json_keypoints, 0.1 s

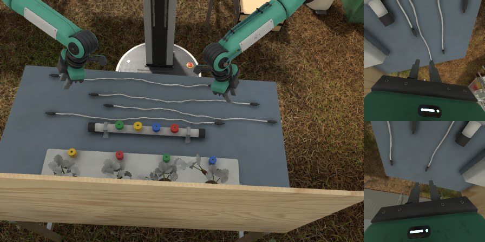R 621 -296 176, 12 -47 -88, 88 46 -13, 25. L 630 307 164, 11 41 -90, -87 47 11, 25. Base. Camera 1253 77 1122, -47 5 -88, -3 100 7
{"right": {"points": [606.5, -240.6, 280.9, 600.8, -306.7, 178.4, 640.3, -286.1, 172.8]}, "left": {"points": [616.6, 257.2, 272.6, 609.9, 317.3, 166.5, 649.4, 296.0, 161.5]}, "base": [0.0, 0.0, 0.000]}

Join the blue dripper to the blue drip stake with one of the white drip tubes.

{"right": {"points": [624.4, -261.7, 250.7, 614.4, -332.0, 151.4, 656.7, -317.4, 146.9]}, "left": {"points": [630.3, 237.8, 247.3, 619.9, 301.6, 143.7, 662.2, 286.1, 139.8]}, "base": [0.0, -0.1, 0.000]}
